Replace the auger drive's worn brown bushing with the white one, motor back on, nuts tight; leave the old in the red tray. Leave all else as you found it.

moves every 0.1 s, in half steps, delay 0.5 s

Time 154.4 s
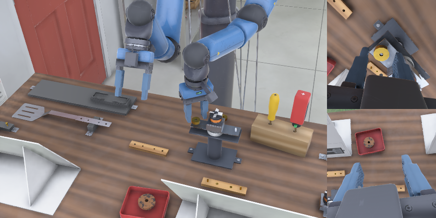C539 R466674474484582446403497524066e490685557 L513713495500600499592500538042e563660557

L505486521499428502500
L511478540499458502500
L526492559499466502500
L542512570499464502500
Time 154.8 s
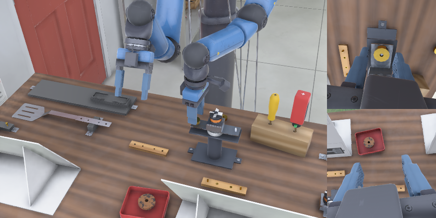C539 R466674474484582446403497524066e490685557 L513713495500600500535500594042e563659557

L554530569500464500500
L559542565500464500500
L561548564502462501500
L563550565502462501500
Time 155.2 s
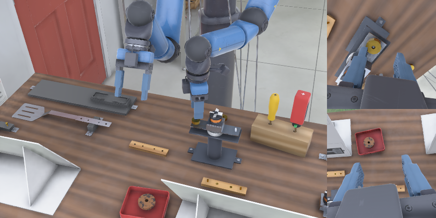C539 R466674474484582446403497524066e490685557 L515710500499600499486501599046e565664561

L556556566503462499500
L548564564503462499500
L535570557503466499500
L522570548504470497500
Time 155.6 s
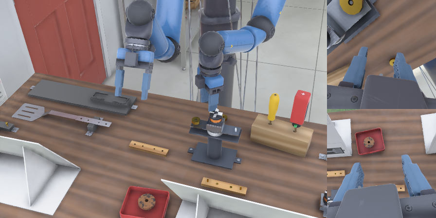C539 R466674474484582446403497524066e490685557 L527717515498600497459502591046e575679574

L512558533504476497500
L505540521501484498500
L502520510
hold
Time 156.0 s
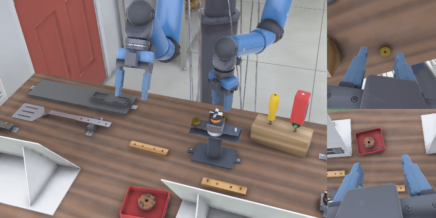C539 R466674474484582446403497524066e490685557 L538730529499600498434500576046e587689588

hold
L502518501
L502538501
L500542500502500501500
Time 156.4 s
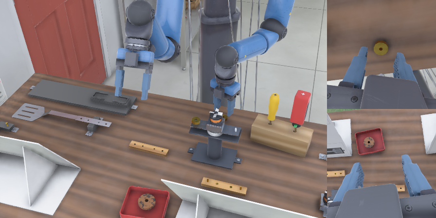C539 R466674474484582446403497524066e490685557 L541741535500600500423500564046e592692595

L501534498
L501520498
hold
hold
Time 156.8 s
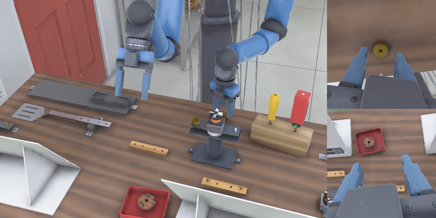C539 R466674474484582446403497524066e490685557 L541744535500600500424500564046e593692596

L499500502500500500473
L500500500
hold
hold
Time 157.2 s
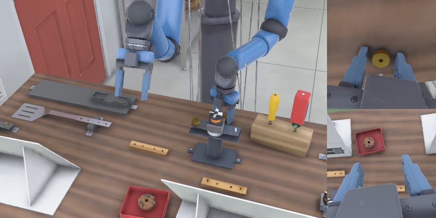C539 R466674474484582446403497524066e490685557 L541750535500600501423500564046e593692596

hold
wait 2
L499498502499500502492
hold
L500500500
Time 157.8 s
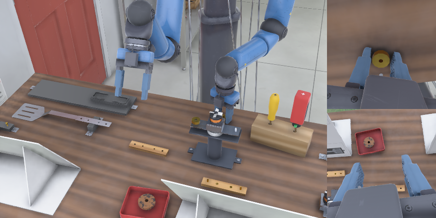C539 R466674474484582446403497524066e490685557 L541750535500600501423500564028e593692596

hold
L500496500
L501476498
L503452490501496498500
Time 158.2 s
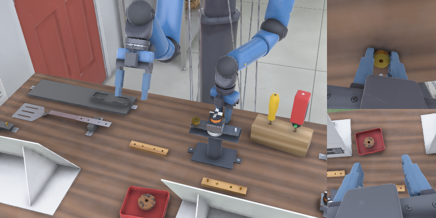C539 R466674474484582446403497524066e490685557 L541750535499600500423499564027e593692596

L508432468501490498500
L512424443500484500500
L514428422500480500500
L514436413501478498500
L515442408501478498500
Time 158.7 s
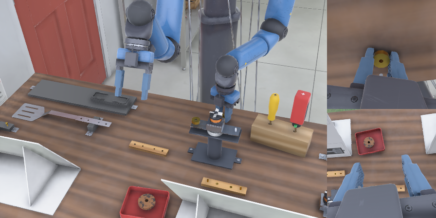C539 R466674474484582446403497524066e490685557 L541748535499600500424499564027e593692596

L515444408500480500500
L513444407498480499500
L507444409498480499500
L500452414498480499500
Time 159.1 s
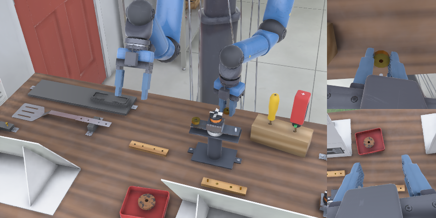C539 R466674474484582446403497524066e490685557 L543733524499600500417499556027e589689587

L494462422497482501500
L491476441499488502500
L488490462500492500500
L491496482
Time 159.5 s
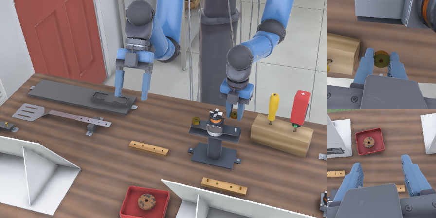C539 R466674474484582446403497524066e490685557 L546721503500600501409500542027e584681571

hold
hold
hold
L500500500
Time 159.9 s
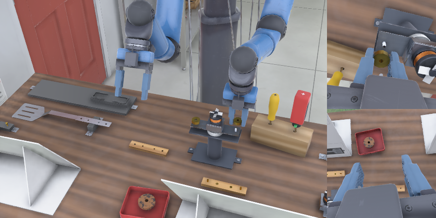C539 R466674474484582446403497524066e490685557 L545713486500600501404499530027e580669557

L500504500
L500508500
L500512500
L500512500
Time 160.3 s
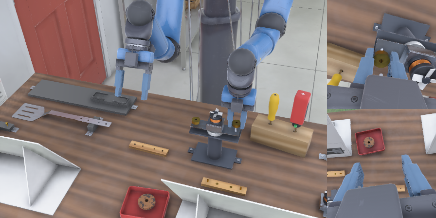C539 R466674474484582446403497524066e490685557 L544712484500600500404500528027e579667555

L499510502
L501510503
L500508500
hold
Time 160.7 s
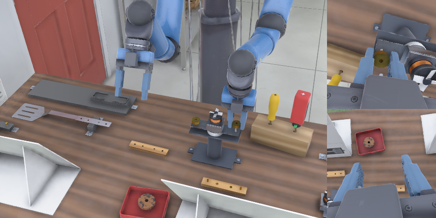C539 R466674474484582446403497524066e490685557 L544713484500600501404500528027e579667555

L502502501
hold
hold
L502502501500542500500
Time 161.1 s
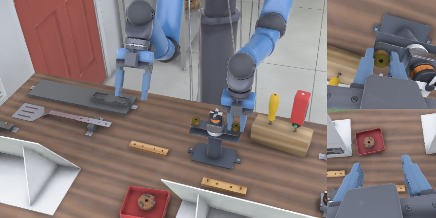C539 R466674474484582446403497524066e490685557 L544716484500600500404500528027e579667555

L502502501497584501500
L502502501498600499500
L502502501500602500500
L502502501500602500500
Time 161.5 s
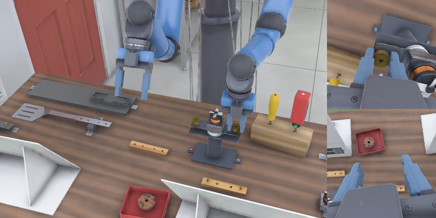C539 R466674474484582446403497524066e490685557 L544716484500600500404500528027e579667555

L502502501498600499500
L502502501498600499500
L502502501500600500500
L502502501500600500500
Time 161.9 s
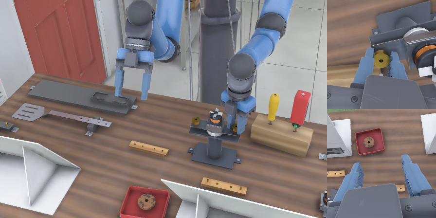C539 R466674474484582446403497524066e490685557 L544716484499600500436500577027e579668555

L502502501498602499500
L502502501498602499500
L501502503498600499500
L501502503498600499500
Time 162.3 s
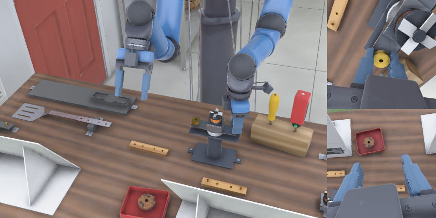C539 R466674474484582446403497524066e490685557 L544716484499600500507500600027e579668555

L501502503500602500500
L501502503500602500500
L501502503500594500510
L501502503500558500508
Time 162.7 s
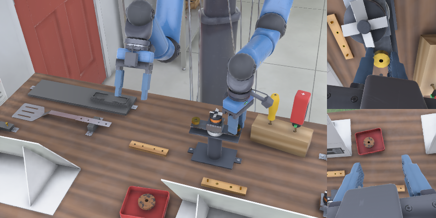C539 R466674474484582446403497524066e490685557 L544716484500600500574500567027e579668555

L502502501500520500500
hold
hold
hold
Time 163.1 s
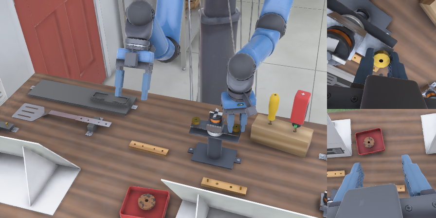C539 R466674474484582446403497524066e490685557 L544716484500600500600500498027e579668555

L499500502500492500500
L499500502500454500500
L500498500500414500500
L500498500500396500500
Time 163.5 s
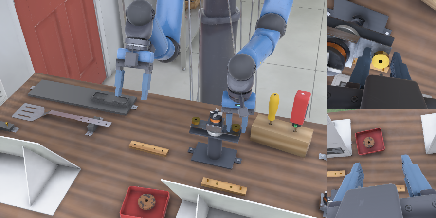C539 R466674474484582446403497524066e490685557 L544717484500600500598500480035e579668555

L500500500500392500500
L500500500500392500500
L502498501502392501500
L501498503502392501500
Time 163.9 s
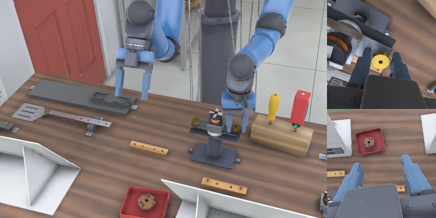C539 R466674474484582446403497524066e490685557 L544717484500600500600500504035e579668555

L500498500500392500500
L500500500500390500500
L500500500500390500500
L499500502500392500500
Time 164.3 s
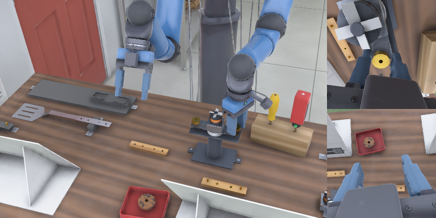C539 R466674474484582446403497524066e490685557 L544717484500600500565500576035e579668555

L499498502500392500500
L500498500502392501500
L500500500502392501500
L500500500500392500500
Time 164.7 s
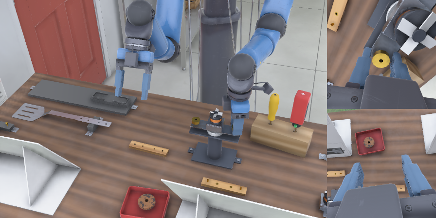C539 R466674474484582446403497524066e490685557 L544717484500600500488500599035e579668555

L500498500500392500500
L502498501500392500500
L502500501500392500500
L500500500500392500500
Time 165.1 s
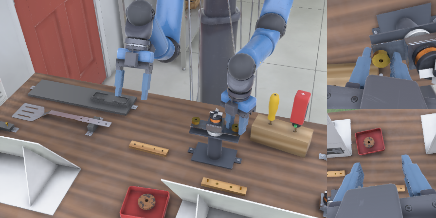C539 R466674474484582446403497524066e490685557 L544716484500600500419500559035e579668555

L500500500500392500500
L500498500500392500500
L499498502500392500500
L499498502500392500500
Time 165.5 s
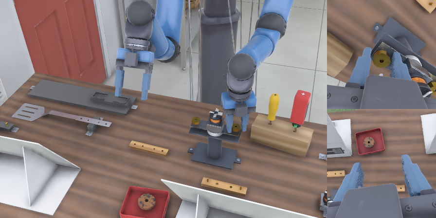C539 R466674474484582446403497524066e490685557 L544716484500600500402500481035e579668555

L500500500499390502500
L500500500499392502500
L502500501500392500500
L502500501500392500500
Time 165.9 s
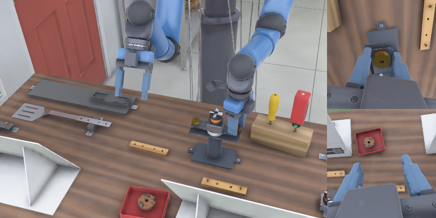C539 R466674474484582446403497524066e490685557 L544716484500600500447500415035e579668555

L500498500500398500500
L499498502500436500500
hold
L500500500
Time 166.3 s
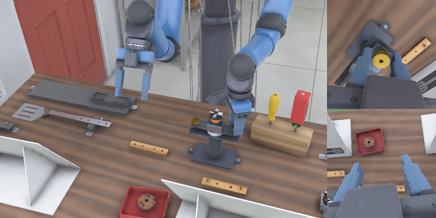C539 R466674474484582446403497524066e490685557 L544716484500600500526500403035e579668555

hold
L500500500500500500484
hold
hold
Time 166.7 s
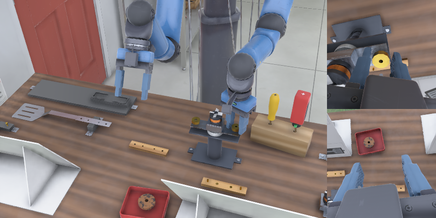C539 R466674474484582446403497524066e490685557 L544716484500600500575500434035e579668555

hold
hold
hold
L500498500500508500500
L500498500500546500500
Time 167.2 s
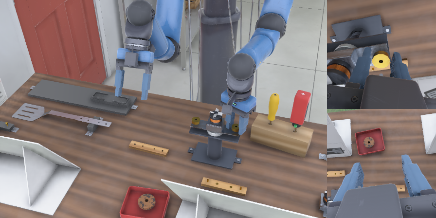C539 R466674474484582446403497524066e490685557 L544716484500600500575500434031e579668555

L500500500500586500500
L500500500500604500500
L500498500500608500500
L500500500500608500500
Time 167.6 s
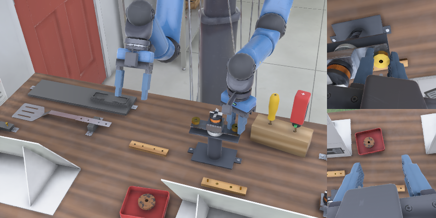C539 R466674474484582446403497524066e490685557 L544716484500600500575500434027e579668555

L499500502500608500500
L501500503500608500500
L501500503500610500500
L501500503500610500500
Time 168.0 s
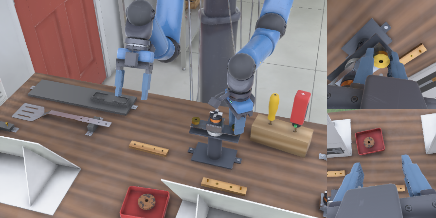C539 R466674474484582446403497524066e490685557 L544716484500600500521500402027e579668555

L501500503500608500500
L501500503500608500500
L501500503500608500500
L501500503500608500500
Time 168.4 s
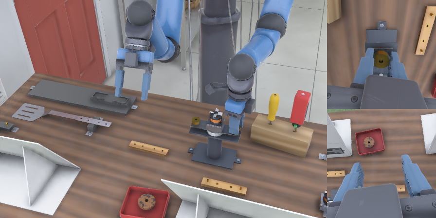C539 R466674474484582446403497524066e490685557 L544716484500600500443500418027e579668555

L501500503500608500500
L501500503500608500500
L501500503500610500500
L501500503500610500500
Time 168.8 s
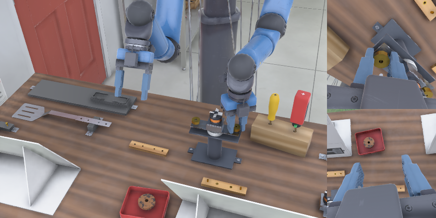C539 R466674474484582446403497524066e490685557 L544716484500600500401500487027e579668555

L503500504499608502500
L504500502499608502500
L504500502500608500500
L504500502498608499500
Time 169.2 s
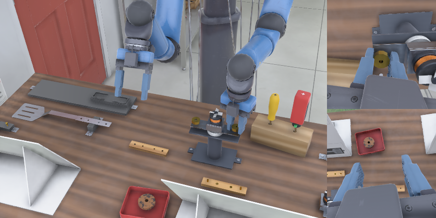C539 R466674474484582446403497524066e490685557 L544717484500600500423500563027e579667555

L504500502498608499500
L502498501498608499500
L502500501498608499500
L502500501498608499500
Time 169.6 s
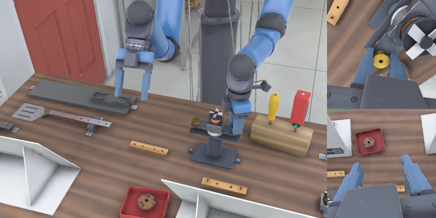C539 R466674474484582446403497524066e490685557 L544717484499600500494500600027e579668555

L502500501498608499500
L502500501500610500500
L502498501500602500510
L502498501500562500508
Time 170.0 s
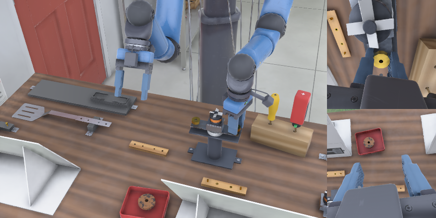C539 R466674474484582446403497524066e490685557 L544717484500600500569500572027e579668555

L502498501500522500500
hold
hold
L500500500
